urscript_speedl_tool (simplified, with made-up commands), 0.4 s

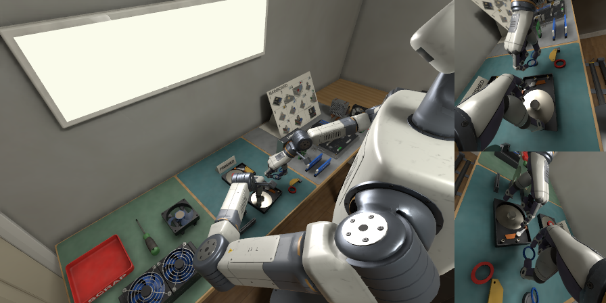R 196 794 703, -1 100 0, -98 -1 -19, 16, tips 17 25 107, 17 67 108, 6 45 63, -10 43 56, -22 42 51. L 118 796 599, 22 97 -8, -29 -1 -96, 56, tips 15 2 125, 15 -95 126, 6 -43 75, -10 -40 66, -21 -39 60. Base. Camera 837, -3 66 75, 100 4 0

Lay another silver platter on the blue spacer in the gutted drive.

right: speedl(in_tool([0.000, 0.000, 0.000, 0.00, 0.00, 0.00]), a=5)
right: rq_move(252)
right: set_thumb([0.000, 0.000, 0.000])
right: set_index([0.000, 0.000, 0.000])
right: set_middle([0.000, 0.000, 0.000])
right: set_ring([0.000, 0.000, 0.000])
right: set_little([0.000, 0.000, 0.000])
left: speedl(in_tool([0.013, 0.022, -0.045, 0.00, -0.23, 0.10]), a=5)
left: rq_move(104)
left: set_thumb([0.000, 0.000, 0.000])
left: set_index([0.000, 0.000, 0.000])
left: set_middle([0.000, 0.000, 0.000])
left: set_ring([0.000, 0.000, 0.000])
left: set_little([0.000, 0.000, 0.000])
set_base([0.000, 0.000, 0.000])
